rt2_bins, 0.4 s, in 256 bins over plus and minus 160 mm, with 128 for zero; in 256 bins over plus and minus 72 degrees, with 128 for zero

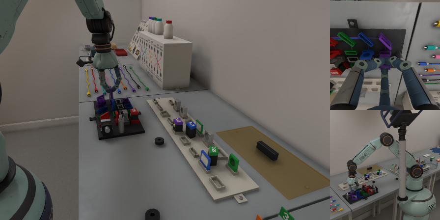R 271 456 80, 5 -1 -100, 50 86 2, 2, tips 0 -8 145, 5 2 145, -12 6 146. Base. Camera 186 -399 393, 32 84 -43, 94 -35 3

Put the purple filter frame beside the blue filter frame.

0 128 128 111 128 128 128 237 128 128 128 128 128 128 128 128 128 128 128 128
